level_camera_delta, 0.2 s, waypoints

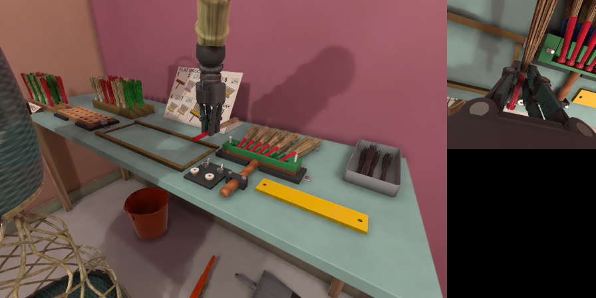R -37 248 647, 0 100 0, 83 0 -56, 16. Base. Camera 355, 1 45 89, 100 -2 0

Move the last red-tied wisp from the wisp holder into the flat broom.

R554499494500496499497 B500500500
